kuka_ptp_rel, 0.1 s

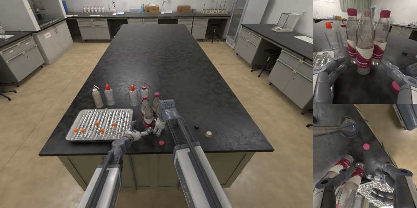R joints -12 93 103 1 -75 -133, 635 -41 187, 30 8 -95, -79 58 -20, 46, tips 0 -32 145, 12 31 147, -12 31 147. L joints 0 69 51 94 -24 -12, 699 74 142, 86 -40 -31, -43 -90 0, 87, tips 0 53 146, 12 -52 147, -12 -52 147. Torso joints 661. Camera 47 -2 862, 77 -2 -64, -2 -100 0

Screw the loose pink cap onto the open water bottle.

R: PTP_REL {A1 0.03, A2 -2.00, A3 15.3, A4 -0.29, A5 -1.03, A6 -2.66}
R: GRIP(46.6)
L: GRIP(87.7)
